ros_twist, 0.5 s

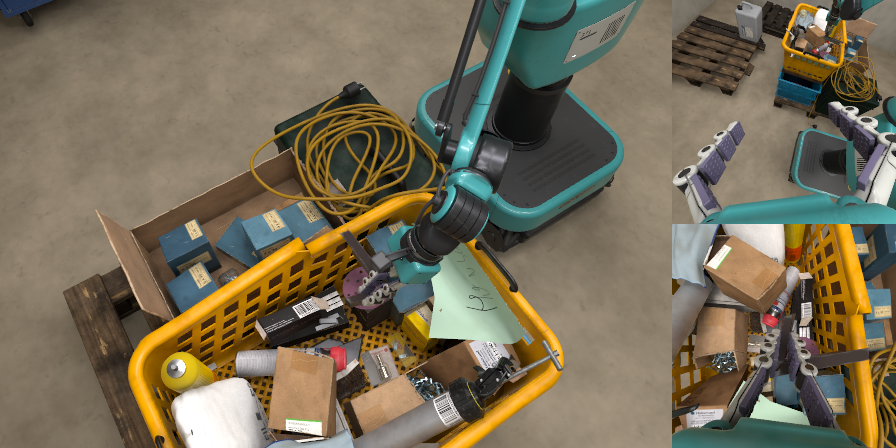R 360 -801 278, -14 -48 -87, -96 29 -1, 11. L 509 84 591, 9 -75 -66, -87 -39 32, 116. Camera 646 -1021 1206, -41 23 -88, 53 85 -3

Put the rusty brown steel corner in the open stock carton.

right_twist: {linear: {x: -0.206, y: -0.089, z: 0.051}, angular: {x: -0.18, y: -0.24, z: -0.58}}
right_gripper: {position: 0.000}
left_twist: {linear: {x: 0.000, y: 0.000, z: 0.000}, angular: {x: 0.00, y: 0.00, z: 0.00}}
left_gripper: {position: 0.116}
